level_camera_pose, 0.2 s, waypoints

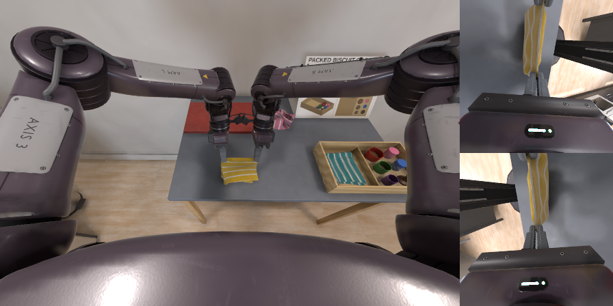R 103 504 314, -7 91 -41, 1 41 91, 4. L -24 504 313, 7 91 -41, 0 -41 -91, 4. Base. Head 0 56. Camera 625, 0 83 55, 100 0 0
R526626328493591459501541591004 L494626328507591459500459409004 B500500500 E500500

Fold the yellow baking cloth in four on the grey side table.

R526627331493592462500538592004 L494627330507592462500462407004
